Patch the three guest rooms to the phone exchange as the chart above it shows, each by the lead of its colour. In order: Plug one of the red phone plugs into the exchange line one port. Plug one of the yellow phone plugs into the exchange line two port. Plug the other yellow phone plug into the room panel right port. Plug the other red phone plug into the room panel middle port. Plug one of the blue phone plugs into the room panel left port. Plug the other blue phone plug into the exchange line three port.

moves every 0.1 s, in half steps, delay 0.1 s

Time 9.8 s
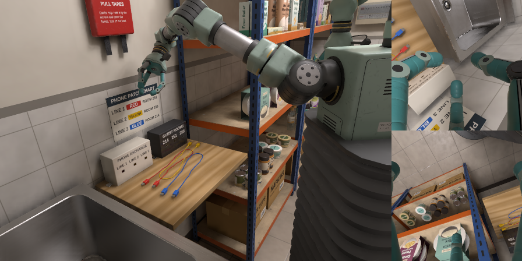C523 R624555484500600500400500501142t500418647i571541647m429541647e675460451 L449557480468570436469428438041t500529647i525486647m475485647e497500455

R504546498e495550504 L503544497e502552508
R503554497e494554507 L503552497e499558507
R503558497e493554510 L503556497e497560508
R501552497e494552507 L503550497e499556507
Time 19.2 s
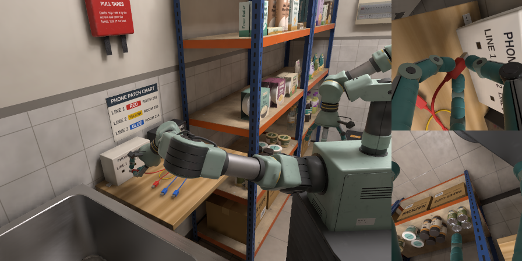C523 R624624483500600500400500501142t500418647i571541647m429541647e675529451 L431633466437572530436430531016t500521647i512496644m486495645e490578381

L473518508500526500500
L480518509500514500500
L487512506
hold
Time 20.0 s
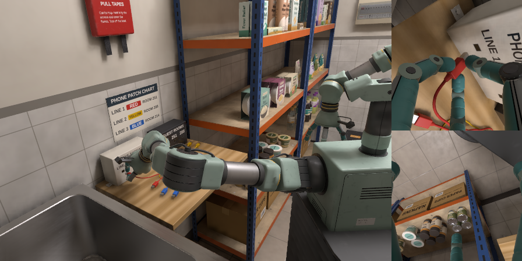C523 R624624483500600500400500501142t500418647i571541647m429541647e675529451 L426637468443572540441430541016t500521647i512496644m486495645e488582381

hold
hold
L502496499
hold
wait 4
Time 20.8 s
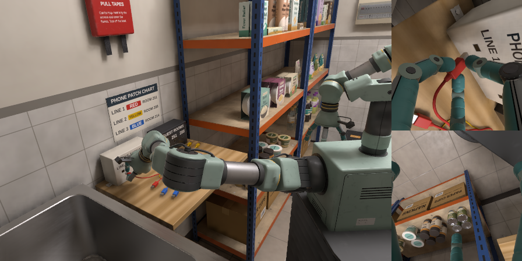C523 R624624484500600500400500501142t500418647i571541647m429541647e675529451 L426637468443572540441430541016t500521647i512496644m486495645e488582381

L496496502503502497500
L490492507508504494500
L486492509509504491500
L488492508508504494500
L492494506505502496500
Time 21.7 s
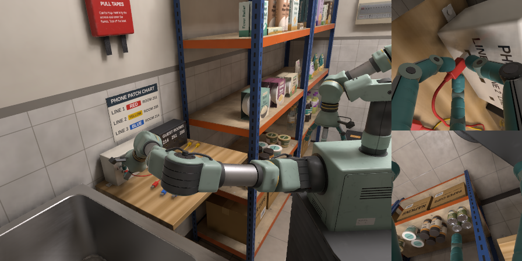C523 R624624483500600500400500501142t500418647i571541647m429541647e675529451 L422637472448572546439431539016t500521647i512496644m486494645e486586383

L494498505495500504500
L495494503502500499500
L494494501510500493500
L494494501508500494500
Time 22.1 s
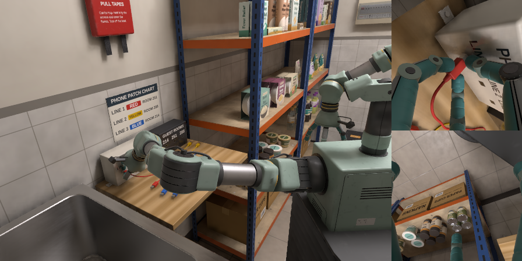C523 R624624483500600500400500501142t500418647i571541647m429541647e675529451 L421637472448572546439431539017t500521647i512495644m486494645e485587384

L495496503500500500500
L497496503495500504500
hold
hold
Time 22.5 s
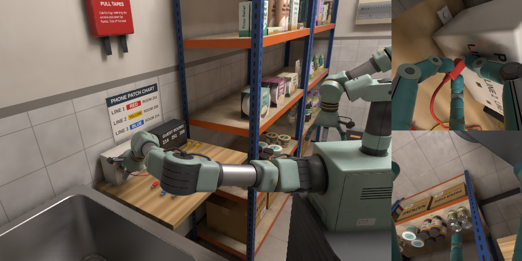C523 R624624484500600500400500501142t500418647i571541647m429541647e675529451 L420637473448572546439431539016t500520646i512494644m486493645e485586384

hold
Li492502496m509502496
Li497501499m503501499
L502498499498500501500t500501500i501500500m499500500
L505498497497498503500t500503500i502499500m498499500
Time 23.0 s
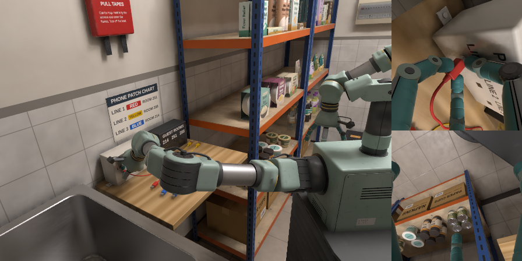C523 R624624483500600500400500501142t500418647i571541647m429541647e675529451 L420637473448572546439431539018t500520646i513494644m485493646e485586385

L511498495495498504500t500504500i502499500m498498500
L516498492492498506500t500503500
L517500490492498506500t500501500i501499500
L515500491494498505500t500499500i503498501m498499500
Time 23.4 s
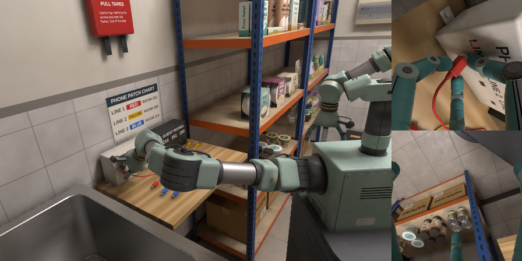C523 R624624484500600500400500501142t500418647i571541647m429541647e675529451 L422637472445572542441431541023t500523646i515493644m483491646e486584385

Li504497501m498498500
L505498497i504497502m498498501
L504498498498500501500t500500501i503497502
Li502498501m499499501
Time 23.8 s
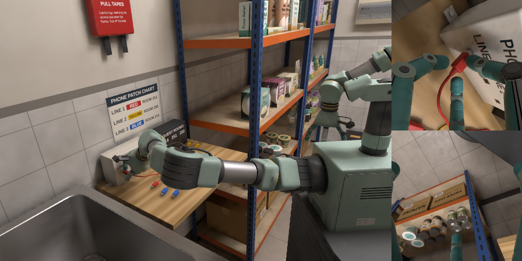C523 R624624484500600500400500501142t500418647i571541647m429541647e675529451 L423637471444572540441431542028t500522647i519490646m481489647e486583384

Lt500501500
Lm499500500
Li491505500m509505500
Li492504500
Li491505499m509505499
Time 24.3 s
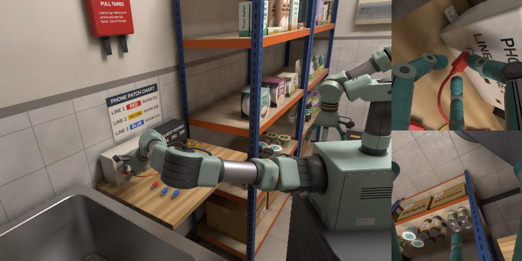C523 R624624484500600500400500501142t500418647i571541647m429541647e675529451 L423637471444572540441431542021t500523646i515492647m486492647e486583385

Li489506497m510506497
Lm511507496
Li489506496m512507495
Li488506495m512507494
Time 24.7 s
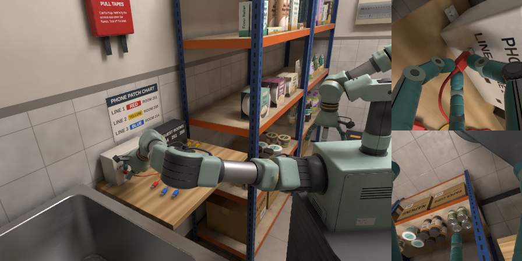C523 R624624483500600500400500501142t500418647i571541647m429541647e675529451 L424637471444573540441431542013t500523646i510496647m491496647e486583385

Li487506494
Li485505492
Li483505490
Li482505489
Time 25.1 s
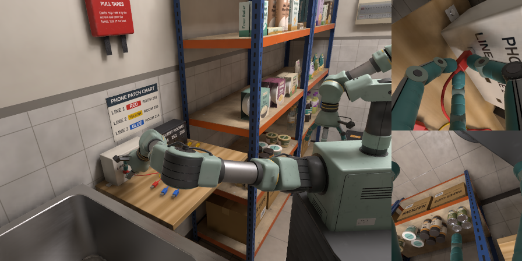C523 R624624483500600500400500501142t500418647i571541647m429541647e675529451 L424638471444573540441431543012t500523646i508497646m490498647e486583384

hold
hold
L493494503
L489494505
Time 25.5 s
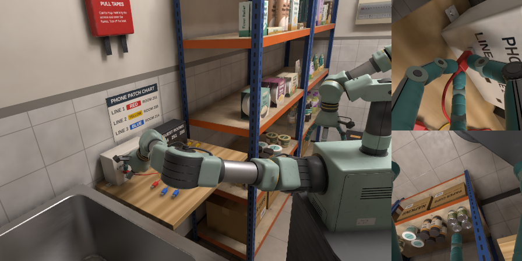C523 R624624483500600500400500501142t500418647i571541647m429541647e675529451 L423637471444573540441431543012t500523646i507496646m489497647e486583385

L486494509
L484494509i495504497
L481494511i493507495
L479496512i491511493
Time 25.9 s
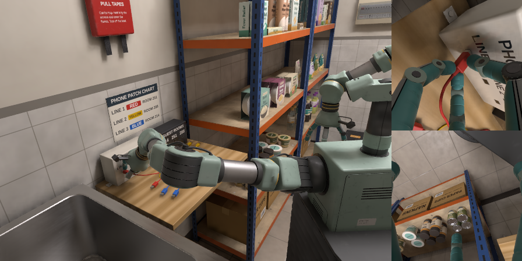C523 R624624483500600500400500501142t500418647i571541647m429541647e675529451 L422637472444573540441432543014t500523646i508494646m490494647e485583386

L484498509i489513491
L487496510i489514491
L489496509i489515490
L490496507
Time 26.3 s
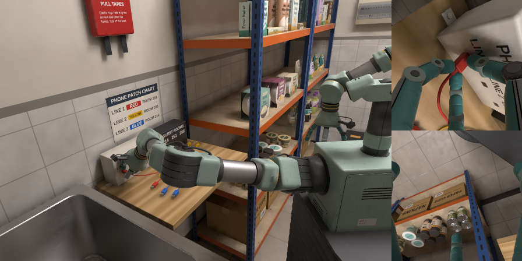C523 R624624483500600500400500501142t500418647i571541647m429541647e675529451 L421637472445573539440432543014t500523646i509494646m491493647e485584387

L496498502
L502498499
L502496499
hold
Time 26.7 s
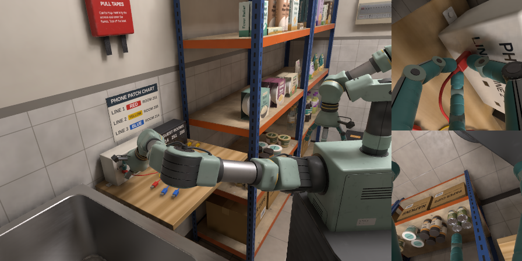C523 R623624484500600500400500501142t500418647i571541647m429541647e675529451 L422638472445573540441432543012t500523646i510498645m492497646e485583386

hold
L501494502t500498500i507492501m494495500
L504496500500502500500t500506500i518485501m479486500
L506496499i520483500m476484499
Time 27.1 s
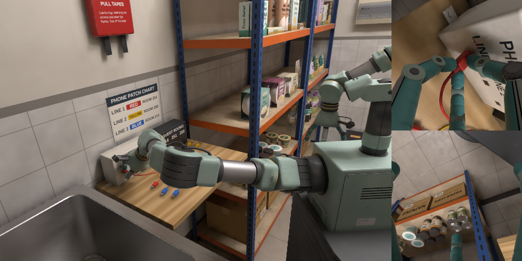C523 R623624484500600500400500501142t500418647i571541647m429541647e675529451 L422638472445573540441432543029t500525646i519489646m482490646e485583386

L508492494i514490500m484490500
L511484490i503498500m496498500
L515476491i498502501m503502501
L524466495
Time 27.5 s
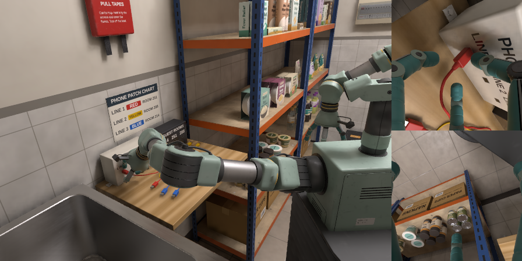C523 R624624483500600500400500501142t500418647i571541647m429541647e675529451 L424636471445573540441432543045t500529646i527484646m473484646e487582385

L532452503
L550444523500508500500i499501500
L567442546500520500500
L583448570501534502500
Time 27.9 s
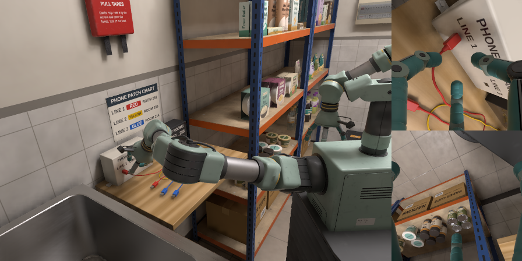C523 R624624483500600500400500501142t500418647i571541647m429541647e675529451 L433627476447573543443432546042t500529646i525485647m475486646e489577384

L590456586501544502500
L594466600503552501500
L593476605503558501500
L590484608504560500500e467544557
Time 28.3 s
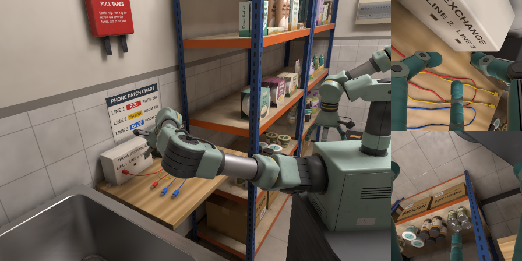C523 R624624484500600500400500501142t500418647i571541647m429541647e675529451 L452620497465572560465431563042t500529646i525485647m475486646e486578391

L588490609504560500500
L586498610504560500500
L583504607504558500500
L568508585504546500500
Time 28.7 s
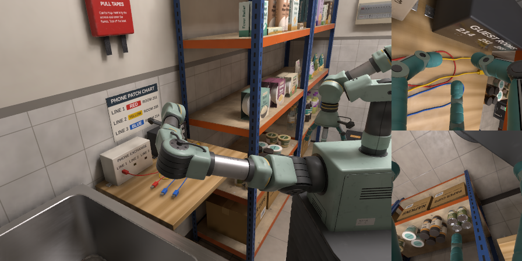C523 R624624484500600500400500501142t500418647i571541647m429541647e675529451 L469620519491571570491430570042t500529646i525485647m475486646e479588406

L548508561503532501500
L535506543503522501500
L531506539502520499500
L531506539502520499500
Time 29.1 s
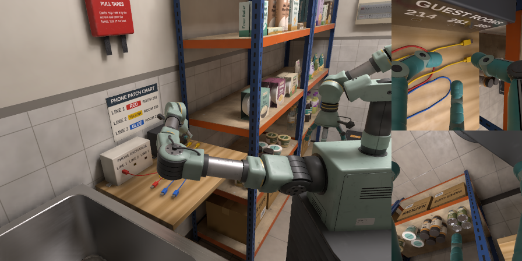C523 R624624483500600500400500501142t500418647i571541647m429541647e675529450 L475622527501570571501429570042t500529646i525485647m475486646e477596417

L533512542502520499500e502498543
L537520547502520499500e510462541
L540522552503522501500e517446545
L540524554503522501500e520450553
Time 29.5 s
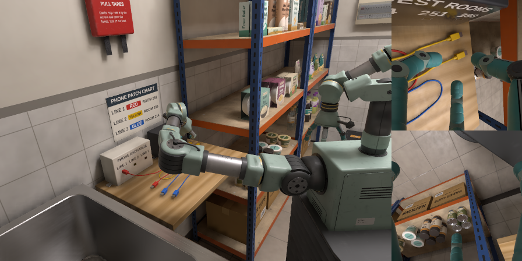C523 R624624483500600500400500501142t500418647i571541647m429541647e675529451 L482627538512570570512429569042t500529646i525485647m475486646e478592425

L541536556503518501500e519468560
L541552556502512499500
L534558544
L522550528502502499500
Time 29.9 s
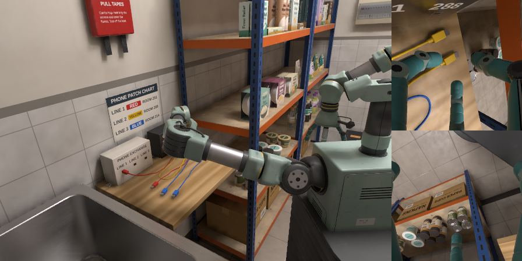C523 R624624484500600500400500501142t500418647i571541647m429541647e675529450 L489637548517570569517429568042t500529646i525485647m475486646e481588436

L511534510
L505522502
L504510498
hold
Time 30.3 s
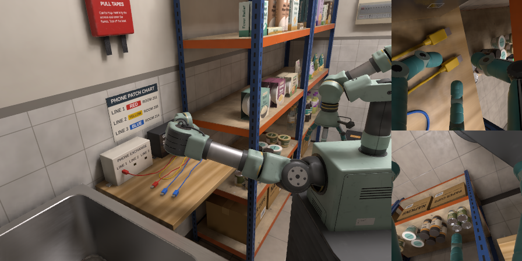C523 R624624483500600500400500501142t500418647i571541647m429541647e675529450 L490641549517569570517428567042t500529646i525485647m475486646e482589438

hold
hold
L508506503500502500500t500496500i496503500m504502500
L513516509500506500500
L514526511t500496500i496503500m504502500
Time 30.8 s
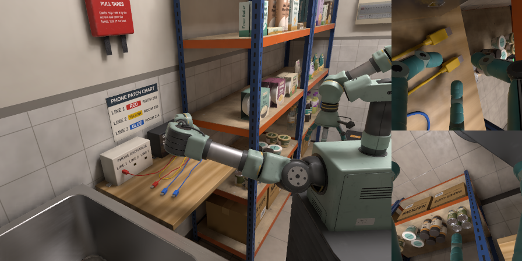C523 R624624483500600500400500501142t500418647i571541647m429541647e675529450 L491643550518570569518428567036t500526646i523487647m477487646e482589439

L510528508500504500500t500496500i495502500m504502500
L506526504t500498500i499500500m501501500
L504522498t500493498i491505496m509505496
Lt500498500i499500500m502501500
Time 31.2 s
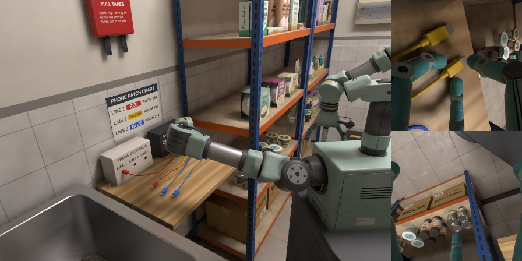C523 R624624484500600500400500501142t500418647i571541647m429541647e675529450 L492648552520570569519428567029t500523646i519490646m480489646e482591442

Lt500494498i491504497m509503497
L501504497t500487494i483508492m516507492
Lt500484492i480510488m519509489
Lt500506503i506494504m495494504
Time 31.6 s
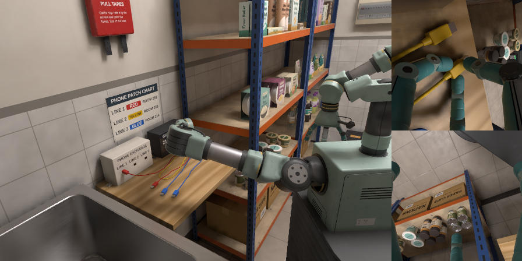C523 R624624484500600500400500501142t500418647i571541647m429541647e675529450 L492649551520570569519428567008t500510641i512497643m487497643e482592442

Lt500512506i508491505m493491505
Lt500514507i509489505m492490505
Lt500505502i507489504m493490504
Li484506493m515506493
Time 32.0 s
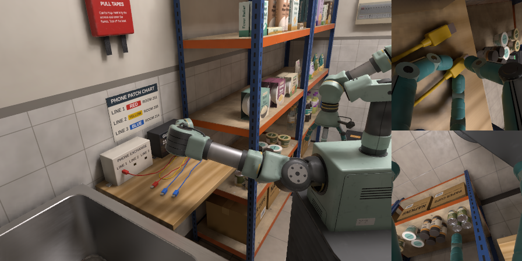C523 R624624483500600500400500501142t500418647i571541647m429541647e675529450 L492648552520569570519428566023t500523648i517493646m484493646e482592442

Li483507491m517508490
Lm516507491
Li488501495m513502494
Li489498496m513499495
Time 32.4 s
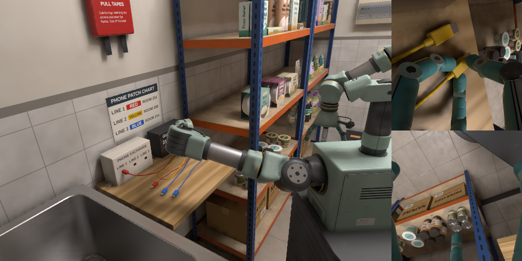C523 R623624484500600500400500501142t500418647i571541647m429541647e675529450 L492650551520570569519428567016t500522647i513498643m487498643e482592442

hold
Lm513500494
hold
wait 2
L506488495
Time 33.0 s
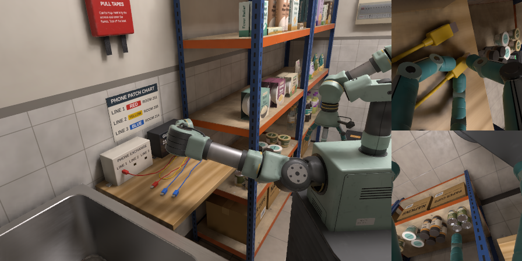C523 R624624484500600500400500501142t500418647i571541647m429541647e675529450 L492649551520570569519428567016t500522647i513497644m487497643e482592442

L510476489
L514456478498500501500
L514438463496498502500
L506426442490494502500
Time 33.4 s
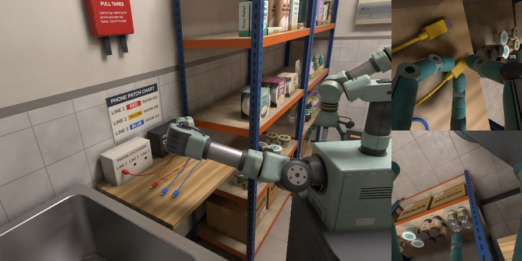C523 R624624484500600500400500501142t500418647i571541647m429541647e675529450 L494641547519571568519429568017t500522647i513496644m487497643e482589438

L491422423485490505500
L469428404480486505500
L451438393478484506500
L435452387479480503500
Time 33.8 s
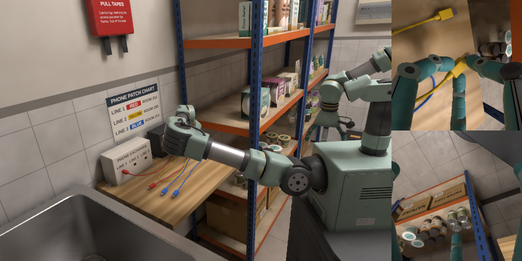C523 R624624483500600500400500501142t500418647i571541647m429541647e675529450 L489630531512578562515437576017t500522647i513496644m487497643e481582424

L426464387484476503500
L417476386487466501500
L411484389492456502500
L409492394498444501500
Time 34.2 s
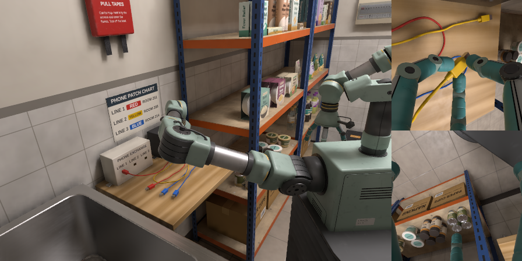C523 R624624483500600500400500501142t500418647i571541647m429541647e675529451 L473626510499582557498443582017t500522647i513495644m487497643e483578407

L410498401503436501500
L417504411508430503500
L422510422509428505500
L427514432510428508500
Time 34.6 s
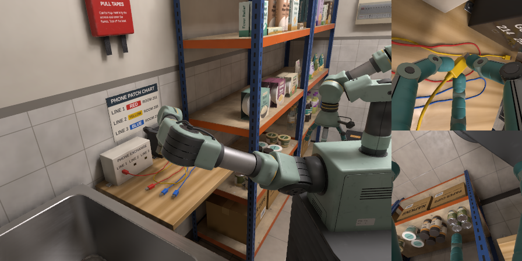C523 R624624483500600500400500501142t500418647i571541647m429541647e675529451 L454627491470579553461439569017t500522647i513495644m487497643e489571393

L427520441510430508500
L430524453511438510500
L432530463511448510500
L445530477509466509500
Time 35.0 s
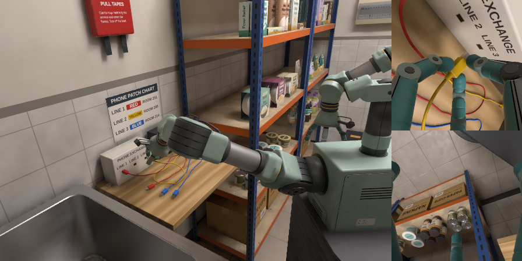C523 R624624484500600500400500501142t500418647i571541647m429541647e675529451 L440633483446573542443432545017t500522647i513495644m487497643e491567393

L457528489505480506500
L472520497
L485514500
hold
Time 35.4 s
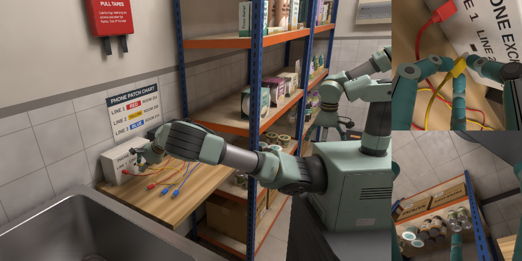C523 R623624484500600500400500501142t500418647i571541647m429541647e675529451 L434637482443572540441430541017t500522647i513495644m487497643e489571395

hold
L502496499
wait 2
L497494503495498504500
L493494508493498508500
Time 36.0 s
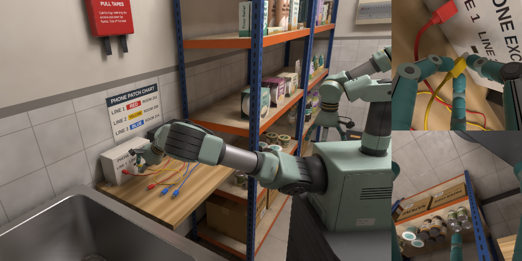C523 R624624483500600500400500501142t500418647i571541647m429541647e675529451 L434637482442571539442430542017t500522647i513495644m487497643e488571396

L492494510493498508500
L493496510494500505500
L493500510
L493502510499500503500
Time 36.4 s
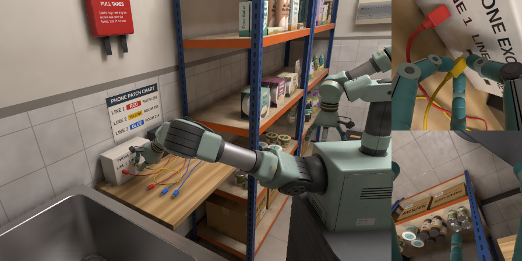C523 R624624484500600500400500501142t500418647i571541647m429541647e675529451 L432637485439571536444430544017t500522647i513495644m487497643e488570400

L494502507497500503500
L495496504495500504500
L495494503502500499500
L492494502510500493500
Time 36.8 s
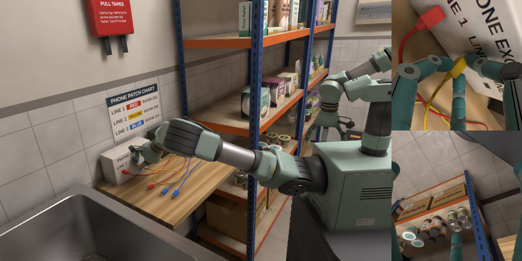C523 R624624483500600500400500501142t500418647i571541647m429541647e675529451 L431637486438571534445430546017t500522647i513494644m487496643e487571402

L492496502507500497500
L493496503501500502500
L495496504497500503500
hold
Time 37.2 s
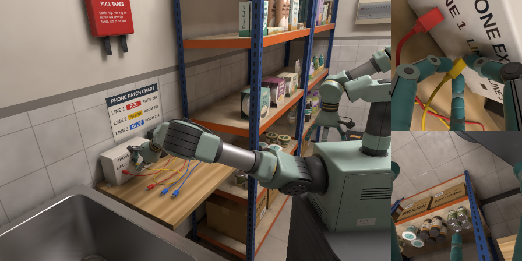C523 R624624483500600500400500501142t500418647i571541647m429541647e675529451 L430637486439571536444429544017t500522647i513493644m487495644e487572402

hold
Lt500502501
hold
Lt500501500i494502497m506501497
Lt500500499i499500500m501500500
L499498498t500502500i501499500m499499500
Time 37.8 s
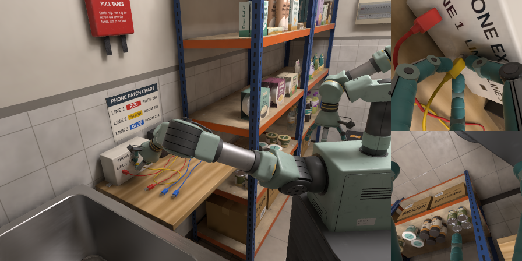C523 R624624483500600500400500501142t500418647i571541647m429541647e675529451 L430637486439571536444430544017t500521646i514493645m487495644e487572402

L503498497502500499500t500503500i502499500m498499500
L507498492504500498500
L510498489506502495500t500503501
L514498487508502494500
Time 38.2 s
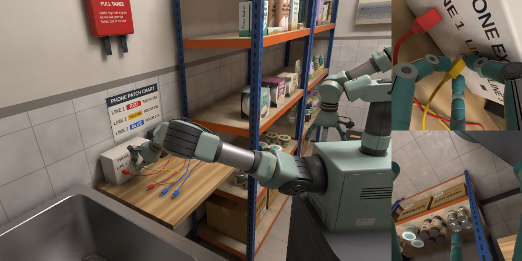C523 R624624484500600500400500501142t500418647i571541647m429541647e675529451 L430637486440571537444429543022t500523646i515492645m485494644e487572400

L512498488506502495500
L509498491505500497500t500499500
hold
L504496498i502499501m498498501
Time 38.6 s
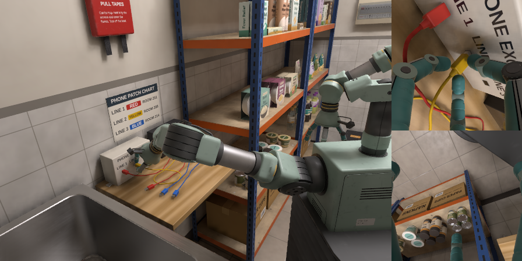C523 R624624483500600500400500501142t500418647i571541647m429541647e675529451 L432637484442571541442429540022t500523647i516492645m485494644e487572397

Li503498501m497497502
Lm497496502
Li492504501m508503501
Li492504501m508503501
Li492504500m509504500
